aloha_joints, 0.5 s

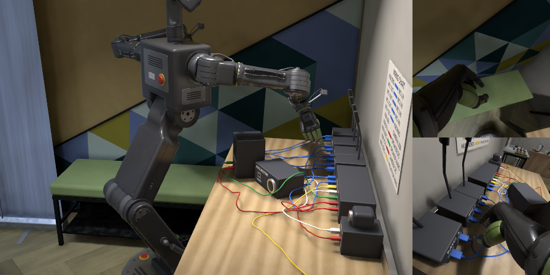R joints 81 33 -109 78 -115 105 10, 515 -340 85, 33 -31 -89, -66 -75 1, 14, tips 15 26 124, 15 67 125, 6 44 74, -10 40 66, -21 39 60. L joints 125 97 -112 127 -109 74 -82, 414 390 292, 29 -47 -84, -60 -77 22, 10, tips 15 -29 124, 15 -64 126, 6 -44 74, -10 -41 66, -21 -39 60. Torso joints 464. Base. Camera -899 -1624 794, 51 78 -35, 84 -55 0
[2.187, 1.697, -1.951, 2.216, -1.902, 1.299, -1.439, 0.10, 0.015, -0.029, 0.124, 0.015, -0.064, 0.126, 0.006, -0.044, 0.074, -0.010, -0.041, 0.066, -0.021, -0.039, 0.060, 1.421, 0.576, -1.900, 1.369, -2.015, 1.830, 0.170, 0.15, 0.015, 0.026, 0.124, 0.015, 0.067, 0.125, 0.006, 0.044, 0.074, -0.010, 0.040, 0.066, -0.021, 0.039, 0.060, 0.464, 0.000, 0.000, 0.000]

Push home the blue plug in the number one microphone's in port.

[2.188, 1.699, -1.950, 2.219, -1.901, 1.301, -1.439, 0.10, 0.015, -0.029, 0.124, 0.015, -0.064, 0.126, 0.005, -0.044, 0.074, -0.010, -0.041, 0.066, -0.021, -0.039, 0.060, 1.380, 0.336, -1.899, 1.017, -2.036, 1.794, 0.092, 0.15, 0.015, 0.027, 0.124, 0.015, 0.067, 0.125, 0.006, 0.044, 0.075, -0.010, 0.040, 0.065, -0.021, 0.039, 0.060, 0.464, 0.000, 0.000, 0.000]
